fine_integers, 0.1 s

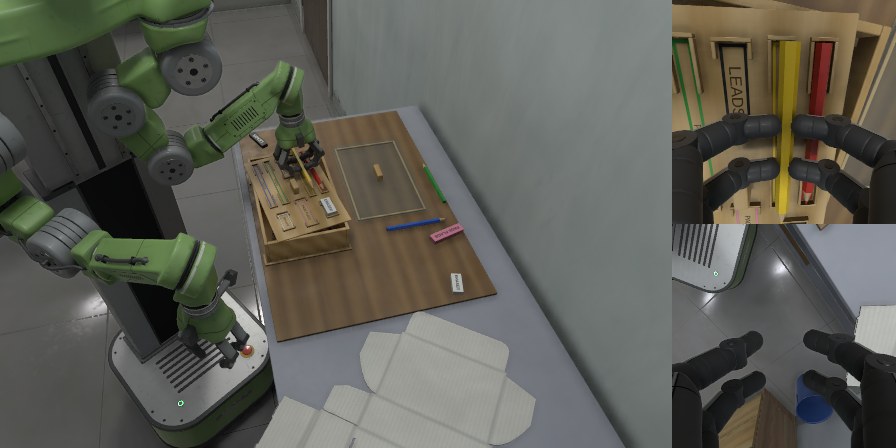R 455 -61 136, 0 0 -100, 92 40 0, 30, tips 18 -23 147, 18 23 146, -18 23 146, -18 -24 146. L 158 396 107, 3 8 -100, 36 93 9, 6, tips 19 12 130, 18 -10 130, -18 -10 130, -18 11 131. Base. Camera 920 -207 964, -48 46 -74, 69 72 0
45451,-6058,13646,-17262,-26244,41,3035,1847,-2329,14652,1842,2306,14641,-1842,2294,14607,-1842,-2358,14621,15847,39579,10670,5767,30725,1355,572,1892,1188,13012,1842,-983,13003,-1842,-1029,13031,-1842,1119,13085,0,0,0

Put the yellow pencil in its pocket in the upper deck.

45447,-6071,13652,-17263,-26244,38,3076,1847,-2308,14657,1842,2341,14650,-1842,2338,14614,-1842,-2369,14615,15806,39506,10445,5757,30691,1337,0,1890,810,12803,1842,-283,12611,-1842,-265,12617,-1842,204,12573,1,-10,-3
